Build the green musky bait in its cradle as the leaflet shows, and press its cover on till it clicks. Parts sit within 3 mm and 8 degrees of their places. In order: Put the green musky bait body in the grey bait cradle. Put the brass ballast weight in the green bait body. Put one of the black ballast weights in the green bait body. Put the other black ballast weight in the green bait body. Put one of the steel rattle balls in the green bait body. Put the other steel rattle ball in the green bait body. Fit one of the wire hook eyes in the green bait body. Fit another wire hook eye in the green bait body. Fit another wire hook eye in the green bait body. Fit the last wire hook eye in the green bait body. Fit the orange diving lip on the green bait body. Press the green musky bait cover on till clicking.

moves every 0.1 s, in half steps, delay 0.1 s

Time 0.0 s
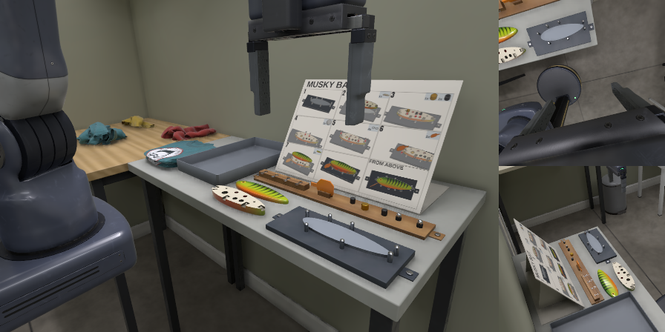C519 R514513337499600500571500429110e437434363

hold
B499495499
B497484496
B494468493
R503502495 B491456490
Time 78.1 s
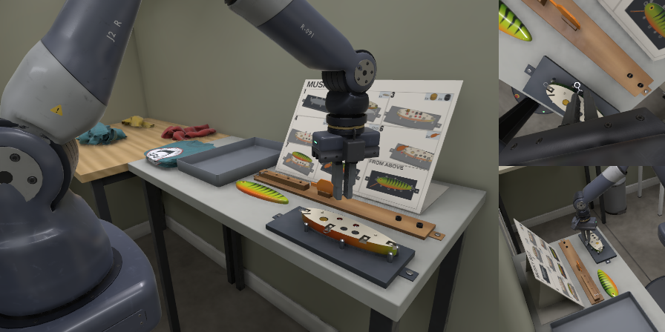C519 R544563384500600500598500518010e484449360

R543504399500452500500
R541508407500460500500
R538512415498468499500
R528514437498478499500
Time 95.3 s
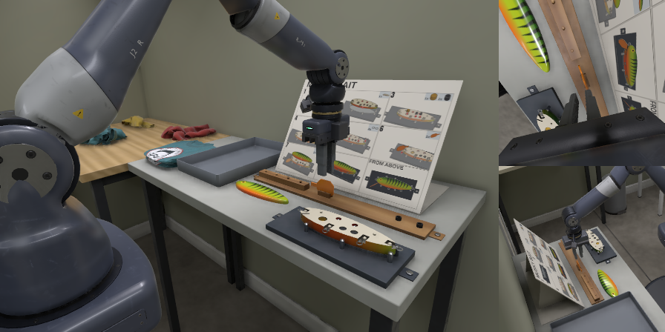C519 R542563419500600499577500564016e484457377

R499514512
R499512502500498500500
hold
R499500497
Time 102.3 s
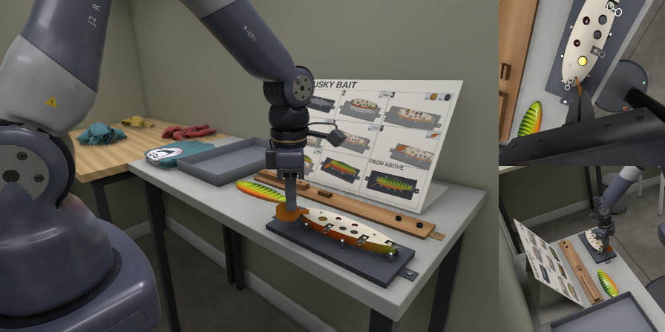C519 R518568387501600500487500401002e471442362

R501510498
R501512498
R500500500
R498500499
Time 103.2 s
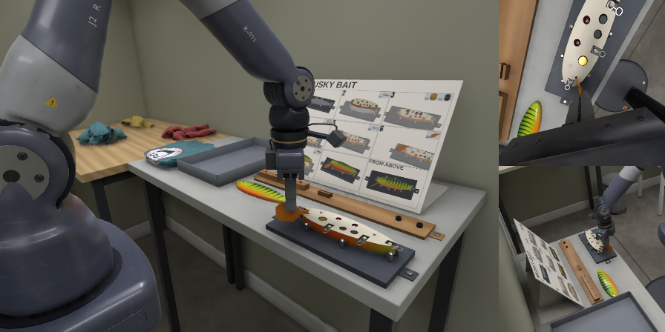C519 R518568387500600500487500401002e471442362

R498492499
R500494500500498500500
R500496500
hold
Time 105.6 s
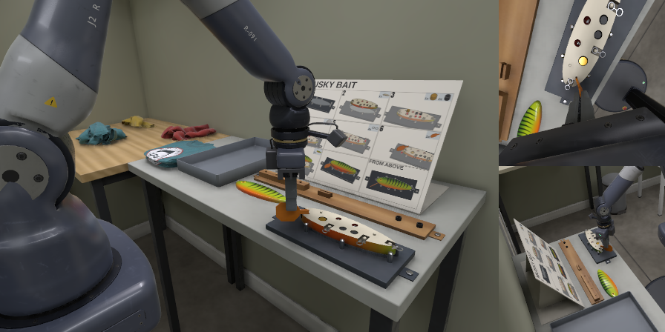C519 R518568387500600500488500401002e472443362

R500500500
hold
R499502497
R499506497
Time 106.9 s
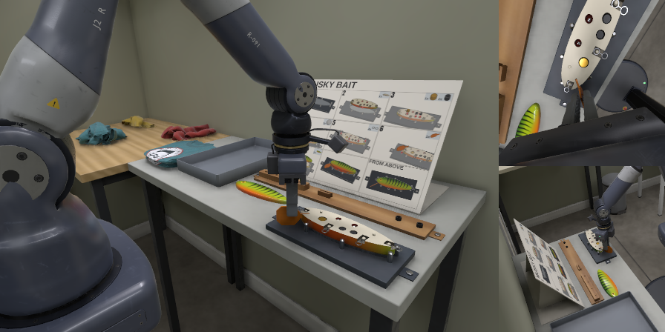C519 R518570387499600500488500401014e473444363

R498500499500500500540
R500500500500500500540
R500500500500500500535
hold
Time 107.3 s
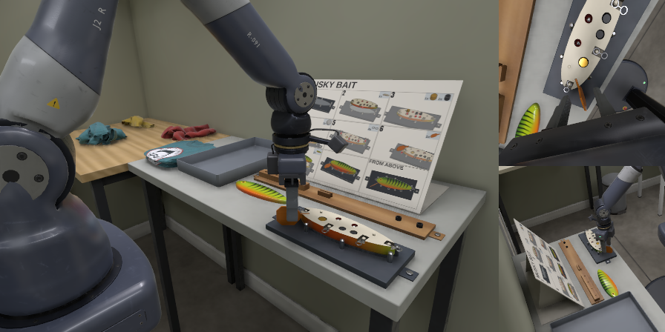C519 R518570387499600500488500401050e474444363

R498498499
hold
hold
hold
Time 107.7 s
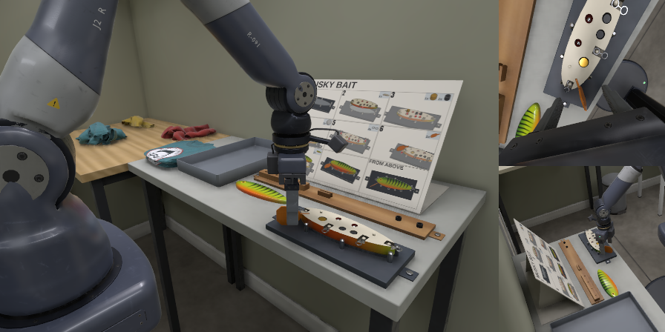C519 R518570387499600500488500401076e473444363

hold
hold
R499490497
R499474497
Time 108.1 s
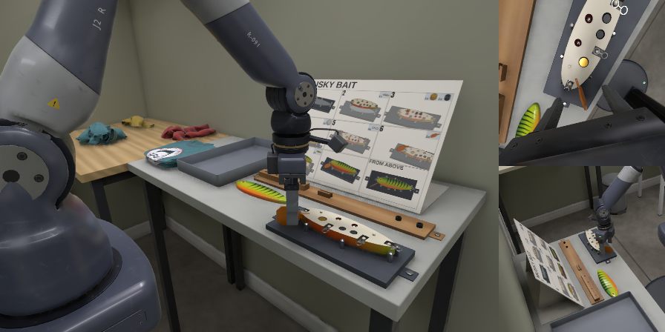C519 R518570387499600500488500401076e473444363

R494470516500504500500
R484478545500512500500
R475490570500522500500
R469496585500532500500
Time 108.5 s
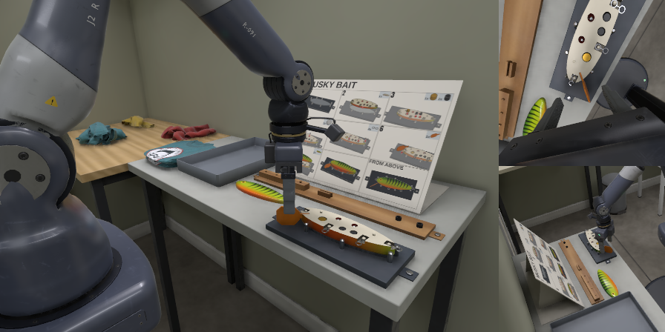C519 R517565391499600500484500401076e470442363

R469500590500538500500
R467502593500542500500
R468506592502546501500
R467510593502546501500
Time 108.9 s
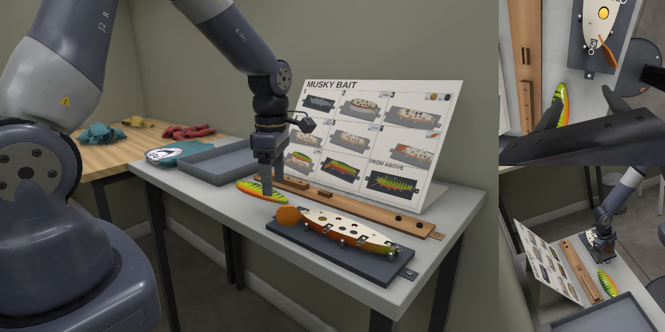C519 R510565410500600499458499409076e467444372

R469514590503542499500
R471520587501538498500
R476526568500530500500
R482530548502520501500
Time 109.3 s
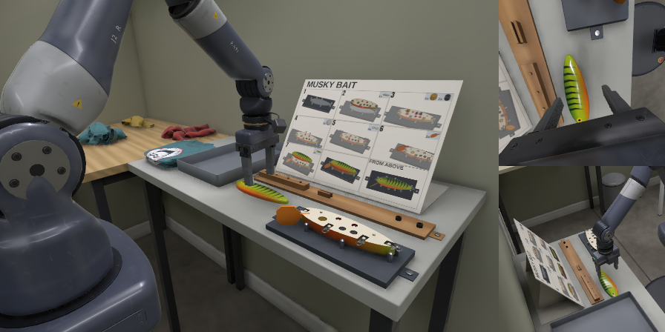C519 R504568430500600500432500426076e466449384

R489526527502510501500
R496518509
R499510502
hold
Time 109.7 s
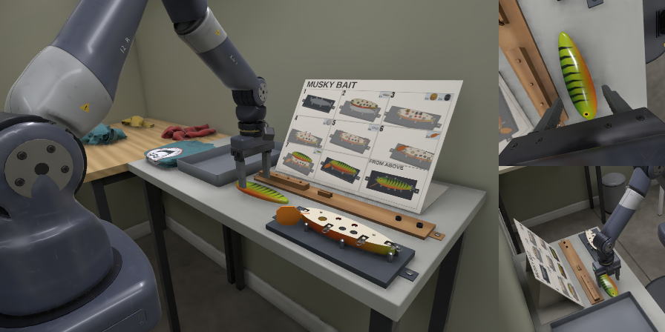C519 R501574437500600499426499433076e467454390

hold
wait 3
R501498496
hold
hold
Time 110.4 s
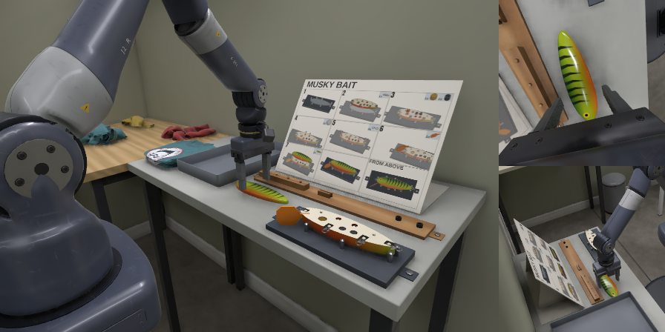C519 R501575437500600500426500433076e467454390

hold
R501510498500502500496
R502520497
R502524497
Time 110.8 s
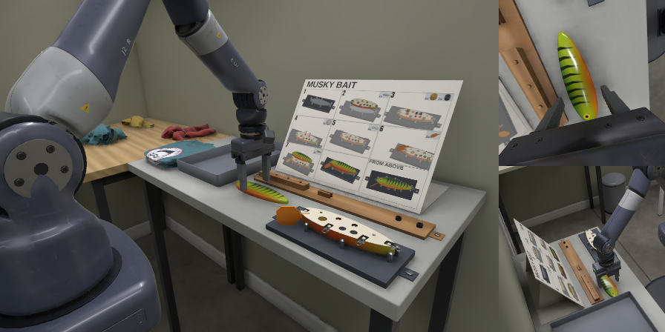C519 R501576437500600500425499434072e467455390

R499518497501500498500
R499510497
hold
hold
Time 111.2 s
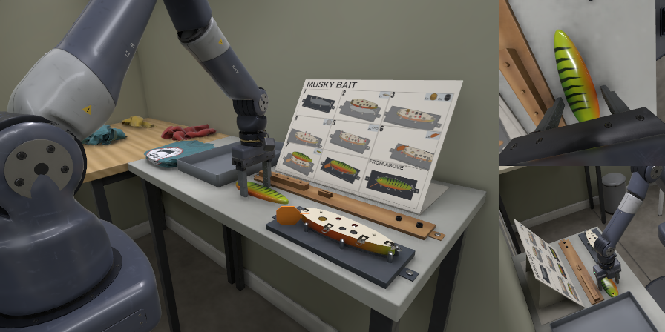C519 R502580437500600500425500434072e469457392

hold
R500498500500500500477
hold
hold
hold
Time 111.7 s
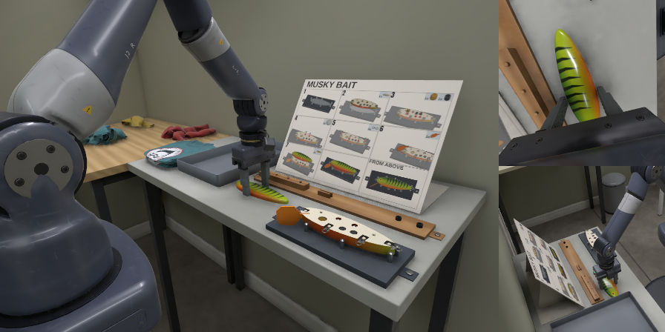C519 R502580437500600500425500434056e469457392

hold
hold
hold
R499500497502500501490
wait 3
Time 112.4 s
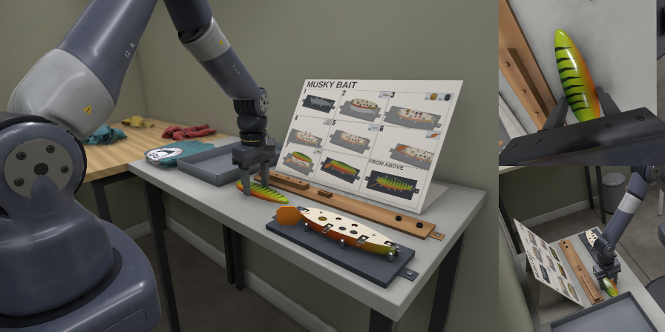C519 R502580437500600500425500434055e469457392

hold
R499490497
R501478496
R510466485
R521458468
R539456445
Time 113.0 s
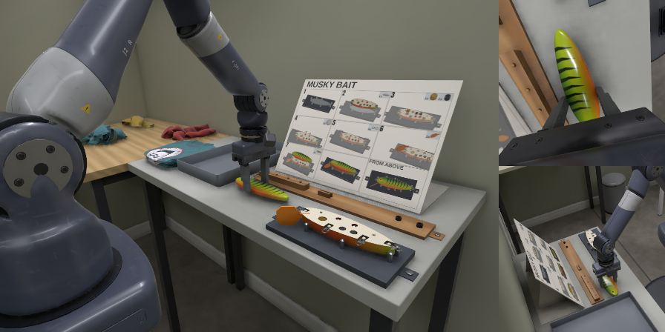C519 R502576436500600500425500434055e468454390

R552462426
R561468416
R562474414
R564480411
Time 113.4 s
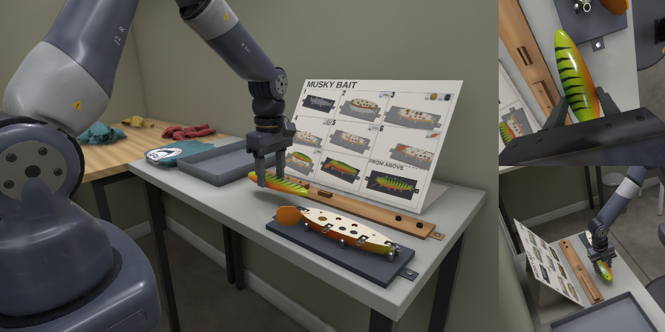C519 R513568422499600501425500434055e470449379

R562484414498502499500
R563486412
R564490411
R562494414
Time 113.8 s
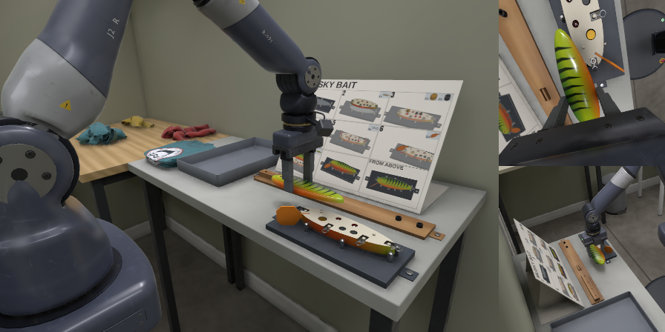C519 R526564403500600501424500434055e475447369

R560496417
R548498431
R537500448
R522504467
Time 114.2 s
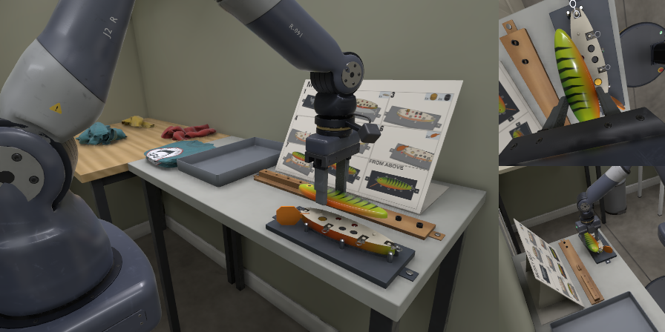C519 R539564386499600501424500435055e481448361

R512504482
R504502493
hold
hold
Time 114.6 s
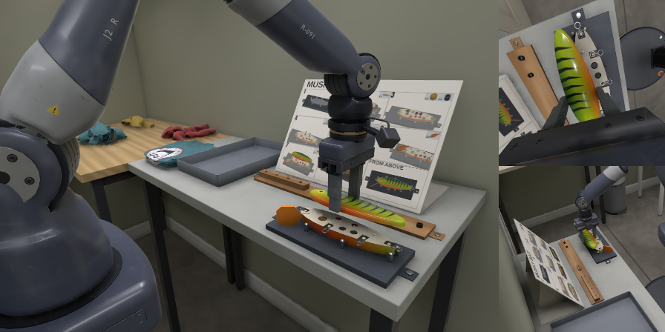C519 R542564381500600500424500434055e483449359

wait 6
R497500501
hold
hold
hold
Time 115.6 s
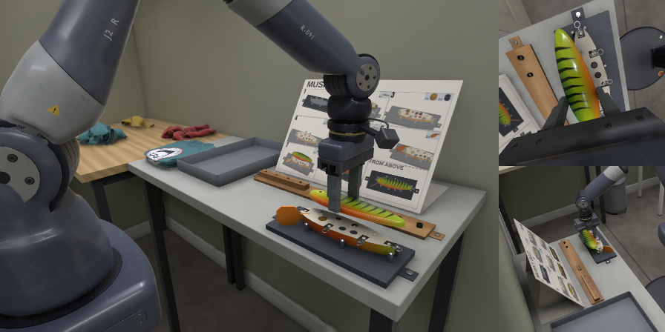C519 R542565382500600500424500435055e483449359

R491502492
R482506483
R477508477
R472512477
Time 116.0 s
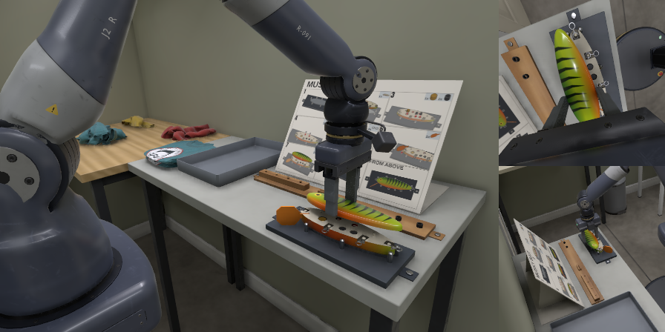C519 R540566380500600500424500435055e483448359

R481512485
R491512492
hold
hold
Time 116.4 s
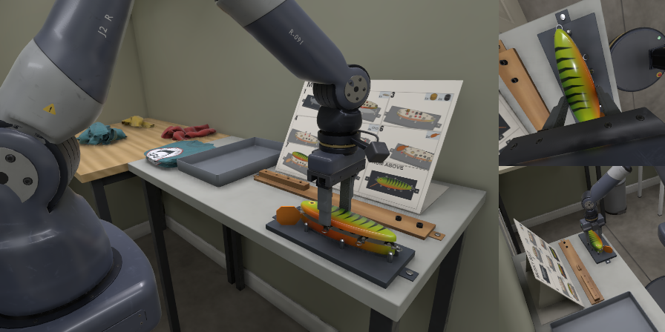C519 R537569377500600500424500434055e482448358

hold
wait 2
R498502499
R498504499
R498508499
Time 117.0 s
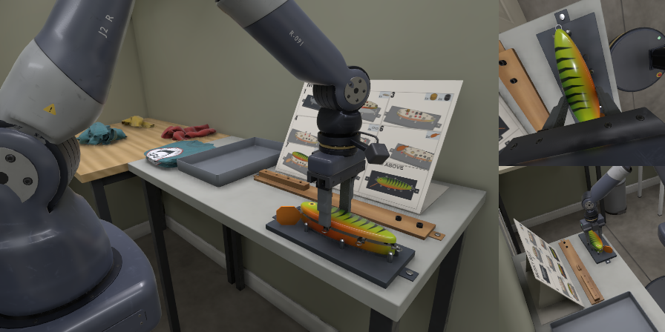C519 R537569377500600500424500434055e482448358

R500508500
R500508500
R498510499
R498512499
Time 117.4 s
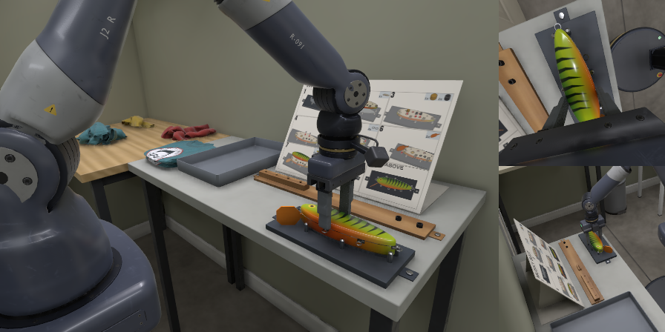C519 R537570377500600500424500435055e483448358

R498516499
R498516499
hold
R498514499
R498510499
R498506499
R498502499
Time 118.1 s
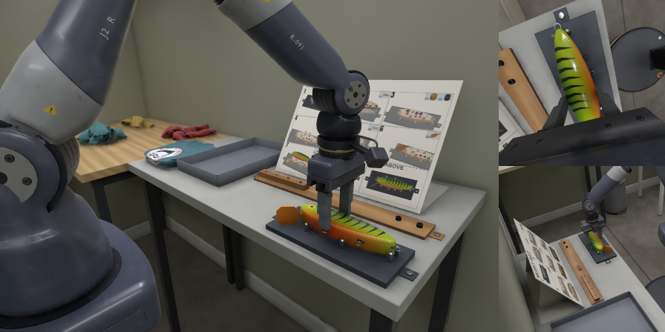C519 R537570377500600500424500435055e483448358

R498498499
hold
hold
R500498500500498500500
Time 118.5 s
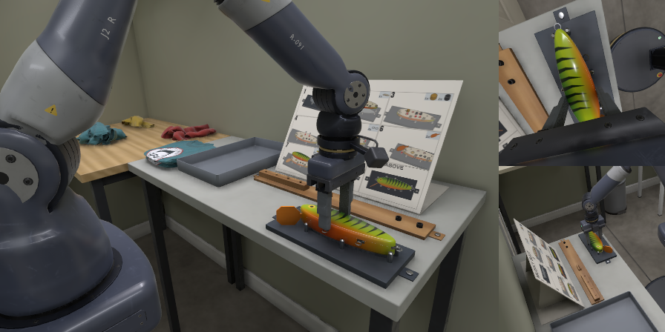C519 R537570377500600500424500434055e483448358

hold
hold
hold
R498498499500500500515
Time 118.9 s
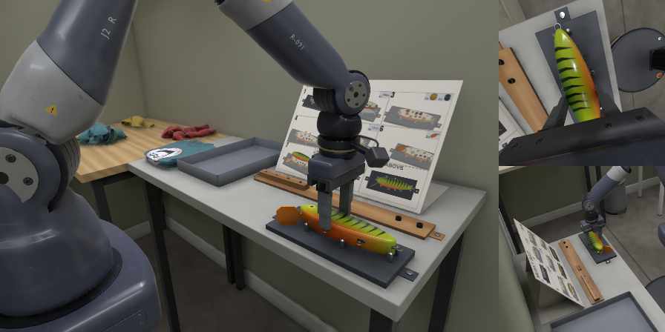C519 R537570377500600500425500434055e483448358

hold
hold
hold
R501494498
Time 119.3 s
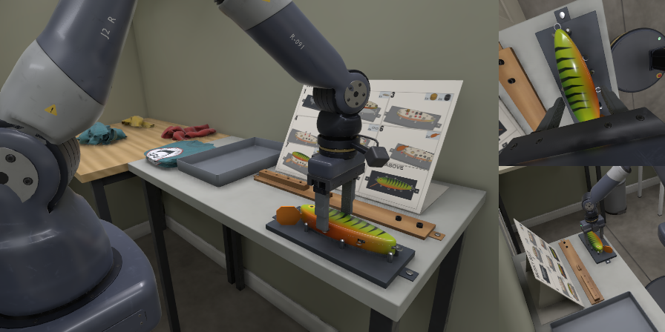C519 R537570377500600500425500434070e483448358

R500484500
R497474498
R491470496
R486472493
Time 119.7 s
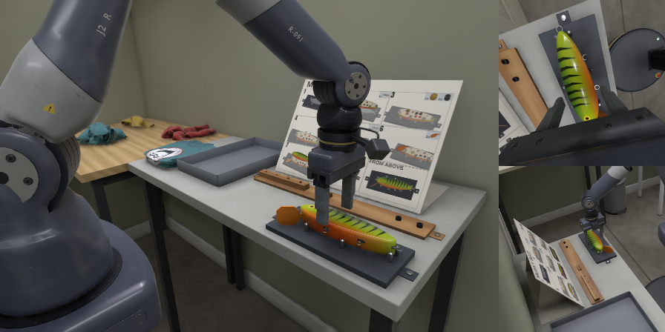C519 R536566377500600500425500434070e481447357

R482478491
R484486492
hold
hold
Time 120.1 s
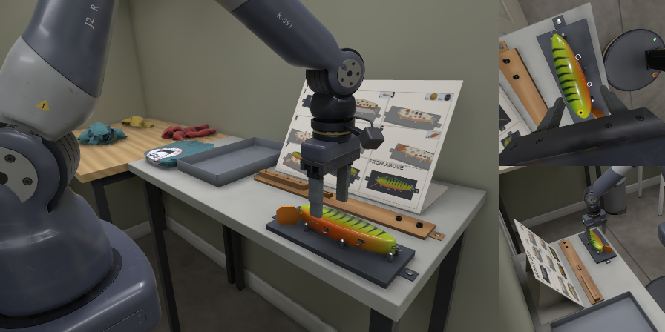C519 R533562375500600500425500434070e477444356

hold
R504484491
R511468481
R524456461
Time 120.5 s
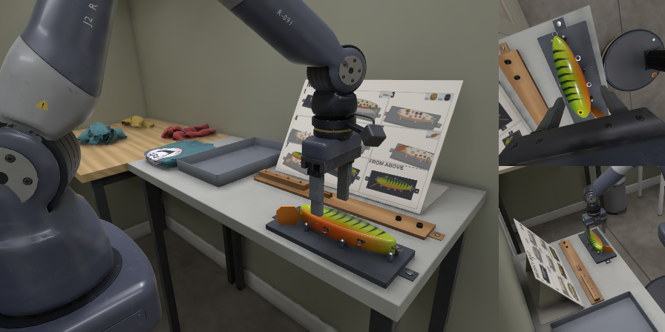C519 R534560374500600500425500434070e476443355

R534452441
R546456425
R550464418
R551472416498500499500
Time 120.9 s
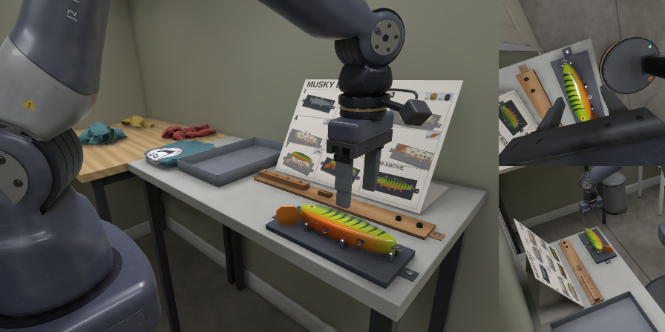C519 R542551361500600500425500434070e475442349

R548478421
R541486431
R533492447
R521496466
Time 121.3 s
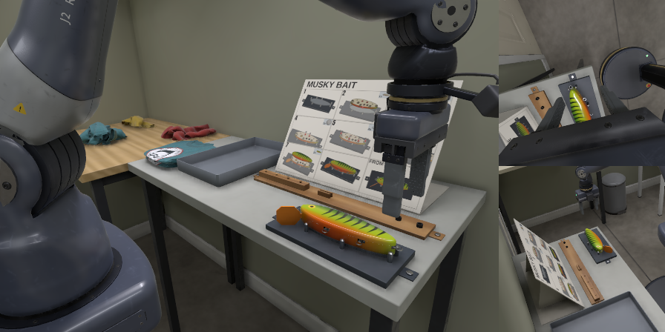C519 R552547345500600500425500434070e479444342

R509498482
R503498492
hold
R500500500
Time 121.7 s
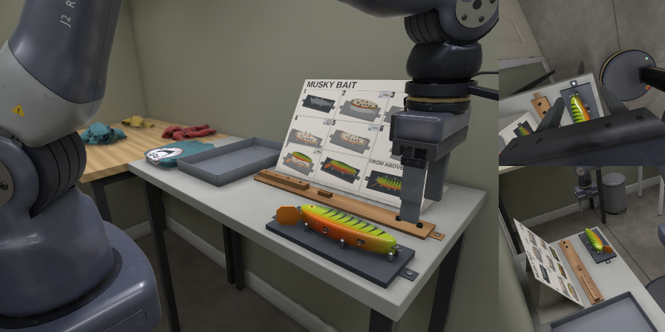C519 R554547341500600500425500434070e481445340

hold
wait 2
R497486501500500500460
R499478502500496500460
R502484511501474498460
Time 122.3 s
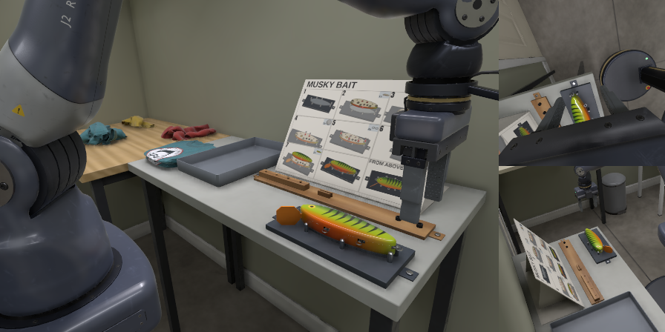C519 R554546342500600500425500434067e481445341

R504500522500450500460
R503508524500434500500
R503512521500426500500
R502512516500426500500
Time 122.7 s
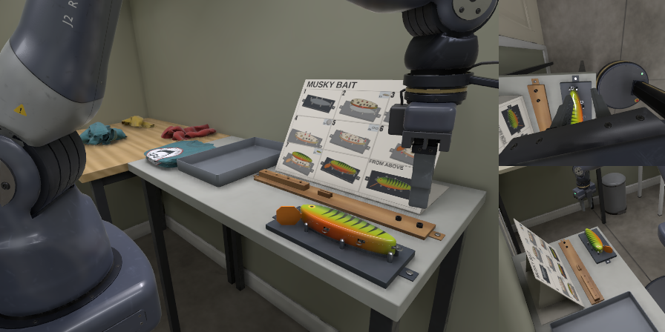C519 R555545345500600500450500413031e481445342

R503512514498426499500
R502512511498424499500
R502512511500424500500
R501514510500426500500
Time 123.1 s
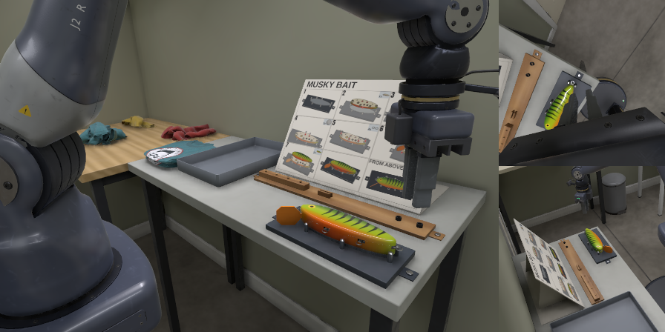C519 R556548348500600500504500400018e483446343

R502514508500426500500
R500514507500424500500
R500512507500424500500
R500512507500424500500
